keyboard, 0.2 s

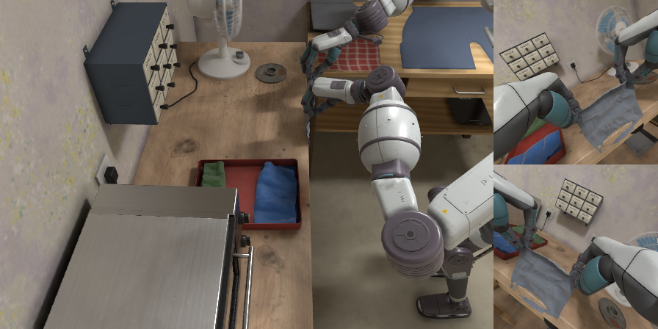R 181 879 1199, -36 91 -18, -92 -38 -12, 0, tips 21 53 151, 31 68 154, 6 65 152. L 167 879 1025, -31 92 24, 89 37 -26, 0, tips 22 -49 154, 29 -66 155, 6 -60 154. Base. Camera 1855, -3 74 67, 100 4 0

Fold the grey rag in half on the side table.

R> d1 r24 i1 l6 L> d1 r24 s1 k1 l5
